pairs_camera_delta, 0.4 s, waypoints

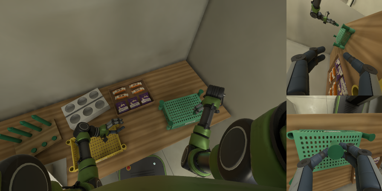R 371 100 872, -26 58 77, -87 21 -45, 17, tips 0 -17 144, 12 19 146, -12 15 145. L -141 190 841, 93 -29 22, 8 75 65, 45, tips 0 32 145, 12 -31 147, -12 -31 146. Base. Camera 973, 0 -51 -86

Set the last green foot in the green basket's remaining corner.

R: position x=+125 y=-17 z=+17 rotation rx=+4.4 ry=+8.2 rz=-9.4 grip=-15 thumb thumb_x=+0 thumb_y=+18 thumb_z=-8 index index_x=+0 index_y=-19 index_z=-7 middle middle_x=+0 middle_y=-12 middle_z=-5 | L: position x=-3 y=+1 z=-1 rotation rx=-0.1 ry=-0.3 rz=+0.2 grip=+1 thumb thumb_x=+0 thumb_y=+0 thumb_z=+0 index index_x=+0 index_y=+0 index_z=-1 middle middle_x=+0 middle_y=+0 middle_z=+0 | base forward=+0 left=+0 turn_left=+0.0
